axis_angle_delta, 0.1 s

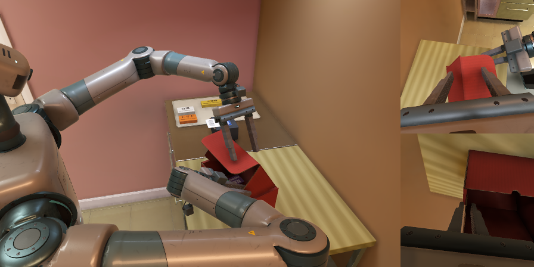R 609 -113 1092, 83 -1 -56, 3 100 1, 19. L 644 -55 1199, 0 -50 -87, -100 0 -1, 76. Base. Camera 195 -593 1745, 39 73 -56, 88 -48 -2

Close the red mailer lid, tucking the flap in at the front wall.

right position: 0.0 0.0 0.0; rotation: 0.83 0.35 -0.43 0.1; gripper: 2.2
left position: 0.0 0.0 0.0
base: 0.0 0.0 0.0
